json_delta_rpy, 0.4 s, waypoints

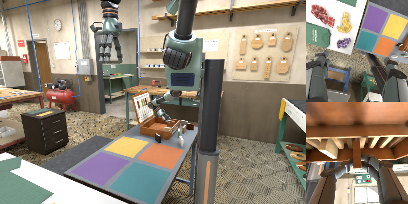R 170 -523 895, -73 16 -66, -21 -98 -1, 11, tips 0 -14 146, 12 14 147, -12 13 147. L 315 326 1462, 0 0 -100, 0 -100 0, 126, tips 0 75 145, 12 -74 147, -12 -74 147. Base. Camera 23 971 1458, 19 -95 -24, -98 -20 0

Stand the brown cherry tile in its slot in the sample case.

{"right": {"position": {"x": 2.0, "y": 0.4, "z": -16.0}, "rotation": {"roll": 0.1, "pitch": 0.0, "yaw": 0.0}, "grip": 0.00, "thumb": {"thumb_x": 0.0, "thumb_y": 15.2, "thumb_z": -6.2}, "index": {"index_x": 0.0, "index_y": -12.1, "index_z": -4.8}, "middle": {"middle_x": 0.0, "middle_y": -13.7, "middle_z": -5.8}}, "left": {"position": {"x": 0.0, "y": 0.5, "z": -0.2}}, "base": {"forward": -0.5, "left": -0.4, "turn_left": 0.0}}
